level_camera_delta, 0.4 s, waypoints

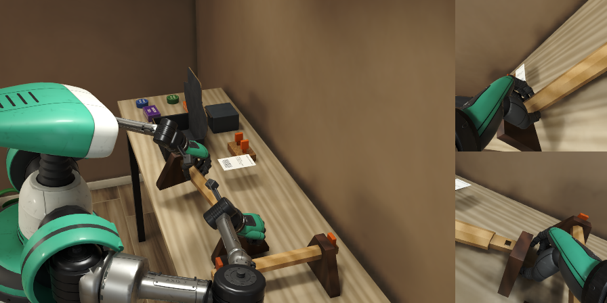R 46 938 1122, -14 93 35, 92 0 38, 34, tips 15 13 125, 15 80 126, 6 44 75, -10 40 66, -21 39 60. L -97 886 1363, -11 97 20, -84 1 -54, 32, tips 16 -22 124, 22 -69 125, 5 -70 126, -13 -70 121, -27 -64 109. Base. Camera 1022, 0 51 86, 100 0 0

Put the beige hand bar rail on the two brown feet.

R500500500500500500499t500500500i500500500m500500500r500501500l500500500 L518516503491510497485t501470490i499517495m500509497r500504499l500500500
